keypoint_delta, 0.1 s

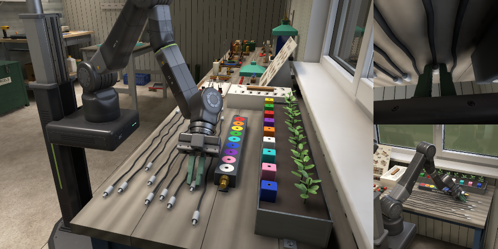R 16 411 595, -17 71 -69, 97 0 -24, 11. Base. Camera 1278, 0 39 92, 100 1 0

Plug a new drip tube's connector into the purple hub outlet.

R504470501509507505488507509 B500500500
